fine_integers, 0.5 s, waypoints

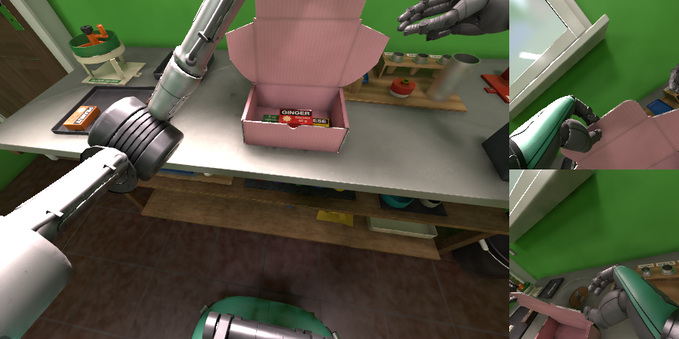R 673 -198 209, -1 91 -42, 100 0 -1, 26, tips 15 26 125, 23 67 125, 6 68 125, -10 40 66, -22 39 60. L 638 1 275, 50 1 -87, -87 0 -50, 0, tips 16 -40 123, 23 -53 125, 9 -52 126, -10 -40 59, -21 -39 54. Base. Head 10 41. Camera 175 14 363, 58 13 -80, 17 -98 -4
67325,-19789,20873,-15177,-15188,-9644,2627,1522,2611,12452,2329,6717,12518,597,6757,12517,-999,4014,6627,-2160,3909,5953,63809,84,27451,-19242,19247,-5072,0,1579,-3997,12344,2302,-5280,12502,863,-5206,12581,-997,-4023,5928,-2124,-3935,5395,0,0,0,1742,7145

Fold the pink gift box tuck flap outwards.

67413,-19757,20790,-15187,-15176,-9632,2619,1512,2639,12494,2328,6738,12523,594,6777,12524,-1016,4021,6626,-2120,3933,5990,61962,96,24745,-15937,16000,-8852,54,1733,-5883,11556,2117,-4412,12150,526,-3963,11935,-993,-4178,5641,-2134,-4063,5125,-4,9,1,1745,7142
